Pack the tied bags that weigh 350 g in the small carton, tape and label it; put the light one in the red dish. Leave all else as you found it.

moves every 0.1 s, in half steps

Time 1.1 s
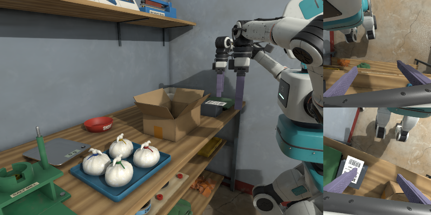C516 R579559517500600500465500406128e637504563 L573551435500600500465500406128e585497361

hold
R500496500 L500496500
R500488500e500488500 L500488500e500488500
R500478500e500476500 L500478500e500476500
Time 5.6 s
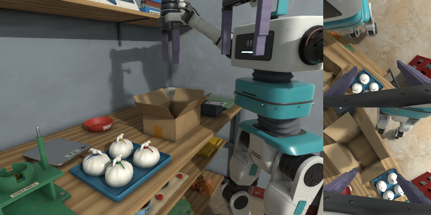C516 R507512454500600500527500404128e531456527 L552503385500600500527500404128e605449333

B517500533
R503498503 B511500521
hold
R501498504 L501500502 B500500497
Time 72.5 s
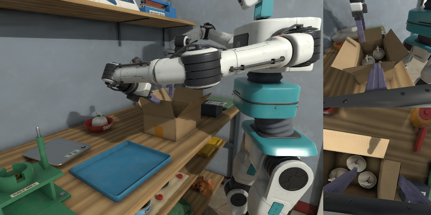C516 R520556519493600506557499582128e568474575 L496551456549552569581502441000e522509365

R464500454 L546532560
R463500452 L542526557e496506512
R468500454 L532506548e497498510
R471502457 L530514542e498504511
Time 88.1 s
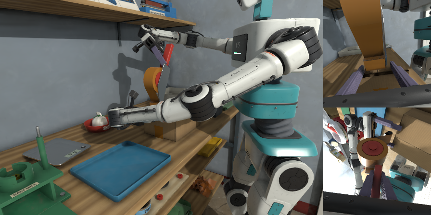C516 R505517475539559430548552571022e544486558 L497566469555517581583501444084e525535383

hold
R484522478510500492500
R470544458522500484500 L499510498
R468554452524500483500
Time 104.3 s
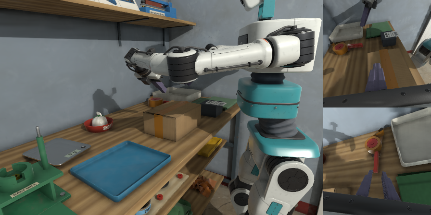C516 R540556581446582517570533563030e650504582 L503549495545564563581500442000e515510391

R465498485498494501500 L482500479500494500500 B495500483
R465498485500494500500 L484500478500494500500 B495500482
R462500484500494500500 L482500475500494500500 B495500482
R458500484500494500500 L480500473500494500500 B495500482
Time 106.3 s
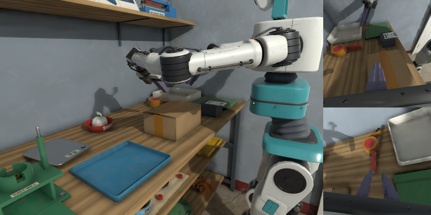C516 R543556583446582518571534562030e654495581 L504548498546564562580500440000e510510390

R443500478500490500500 L472502464500492500500 B494500475
R445500478500490500500 L472500464500490500500 B494500475
R444500476500490500500 L474500465500490500500 B493501476
R442498476501490502500 L474500465500490500500 B493501476
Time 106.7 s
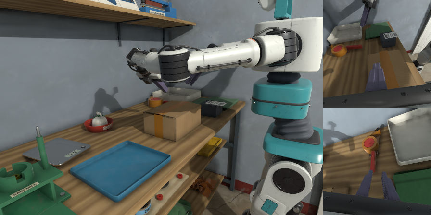C516 R543556583446583517571533562030e654494578 L505549498546564562580500440000e509509390

R444498476501490502500 L472500464500490500500 B494500476
R445500478500492500500 L472500465500492500500 B494500476
R446500480500492500500e449492495 L475500467500492500500 B494500476
R447500477501490502500 L474500465500490500500 B494500477
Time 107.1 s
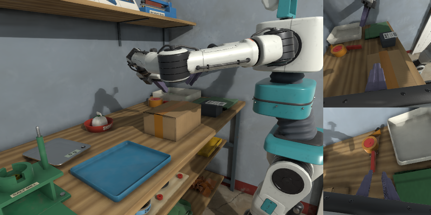C516 R543556583446582518572534561030e654493574 L505549498546564562580500440000e509509390

R447498477501490502500 L474500465499490498500 B494500477
R447500479500490500500 L475500467499492498500 B494500477
R447500479500490500500 L476500468500492500500 B494500478
R447500479500492500500 L475500467500490500500 B494500478
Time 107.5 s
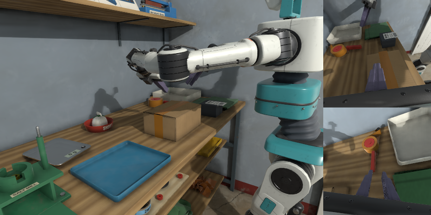C516 R544556583446582517571534562030e655494569 L505549498546564562580500440000e509508389

R449498478501492502500 L475500467500490500500 B494500479
R450500480501492502500 L476500468500492500500 B495500479
R450500480500492500500 L476500468498492501500 B495500480
R452500479500492500500 L476502470498492501500 B495500480
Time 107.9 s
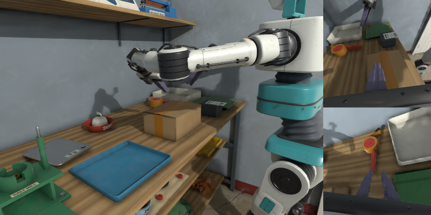C516 R543556583446582517571534562030e654495564 L505548497546564562580500441000e509508389

R454500481500492500500 L478500470500492500500 B495500481
R457498482501492502500 L478500470500494500500 B495500482
R457500482501492502500 L479500472500494500500 B495500482
R457500482500492500500 L480500473500492500500 B495500483
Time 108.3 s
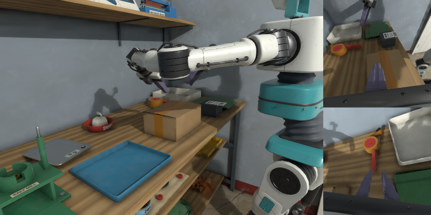C516 R543556582445582517571534562030e654496559 L505549497546564562580500440000e509507389

R460500483500494500500 L482500475500492500500 B496500484
R461500482500494500500e461496487 L482500475500494500500 B496500485
R462500484500494500500 L481500477500494500500e505490479 B496501485
R465498485503494501500 L483500476500494500500 B496500486
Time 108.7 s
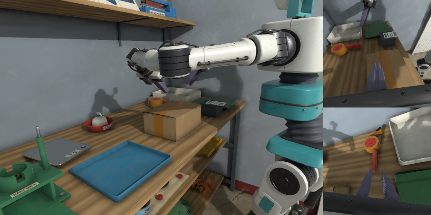C516 R542556582446582517571534562030e652496554 L505549496545564562581500441000e509506388

R467500485503494501500 L485498476500494500500 B497500487
R470500488500494500500 L486500480500494500500 B497500488
R471500490500496500500 L485500482500496500500 B497500489
R472500487500496500500 L487500481500496500500 B497500490
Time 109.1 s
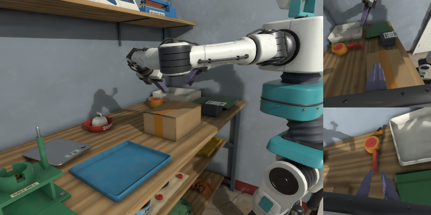C516 R542556581446582517570534563030e651497550 L504549496545564562581500441000e509505387

R474500488500496500500 L489500481500496500500 B497500490
R478500491500496500500 L490502484500496500500 B498500491
R479500491500496500500 L491500486500496500500 B498500493
R479500491500496500500 L489500487500496500500 B498500494
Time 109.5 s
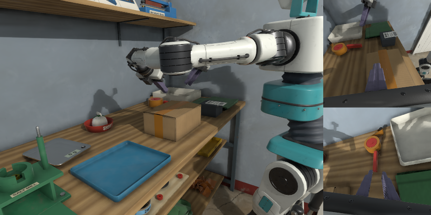C516 R541556580446582516570534563030e649497546 L504549495544564562581500442000e510504386

R484500491 L491500488 B499500495
R486500492501498502500 L494500489500498500500 B499500495
R488502496 L495500491 B499500496
R490500495500498500500 L497500492500498500500
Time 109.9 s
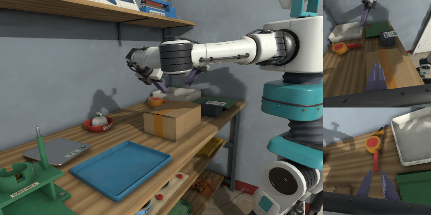C516 R540556580445582516570534563030e648498544 L504549494544564563581500442000e510503386

R492498495 L495500493 B500500499
R494500496500498500500 L496500495499498498500
R497500497 L499500496
R497500497 L499500496
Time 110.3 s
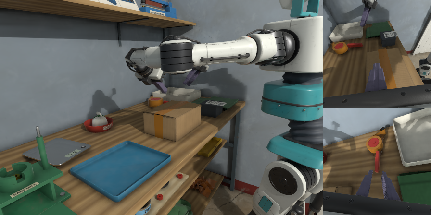C516 R539556579445582516569534564030e647498543 L503548493544564563582500443000e510503385

hold
hold
hold
R532504484491502510500
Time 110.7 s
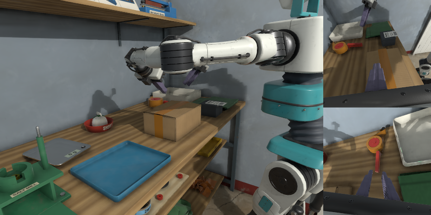C516 R539556579445582516569534564030e647498543 L503549493544564563582500443000e510503385

R564506466482502520500
R581506460477502523500
R581506453475502524500
R580506451475502524500
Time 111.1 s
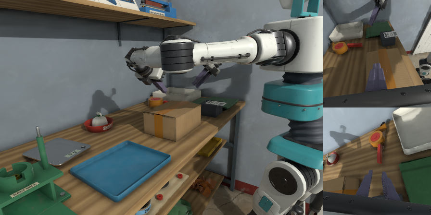C516 R555557570433574505563554556030e674503553 L503548493544564563582500443000e510503385

R581506453473502525500
R583506454473502525500
R583506454475502524500
R583504454475502524500
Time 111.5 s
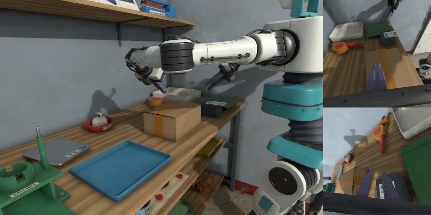C516 R573558560420560494552574542030e700511551 L503548493544564563582500443000e510503385

R584504456475502524500
R584504456475502526500
R582504457475502526500
R578508458475502524500
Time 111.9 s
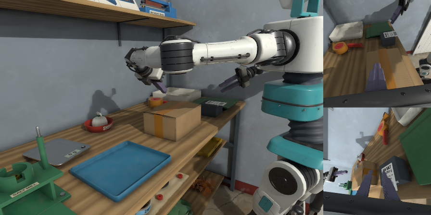C516 R591559551410542487537589526030e724519541 L503548493544564563582500443000e510503385

R574514462475502524500
R558536472479502523500e549534448
R542560480482502520500e523548458
R521578488483500517500e498568465
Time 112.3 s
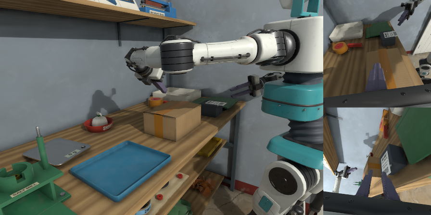C516 R604565545405526484524596511030e735527529 L503548492544564563582500443000e510503385

R506588493487500516500e479578472
R500562500493502509500
R500524500
R499502498500500500500
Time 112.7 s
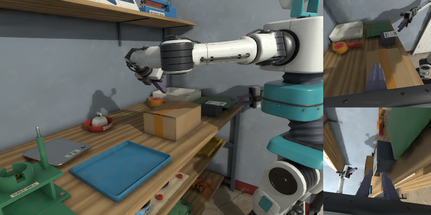C516 R605580544403515483515599503030e732538525 L503549493544564563582500443000e510503385

hold
R498502501
R480500497
R455500493
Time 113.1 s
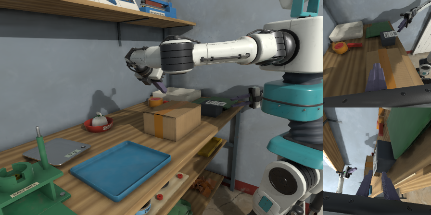C516 R603580544403515483515599503030e731539525 L503548493544564563582500443000e510503385

R441500490
R442500492
R463500492
R488500496
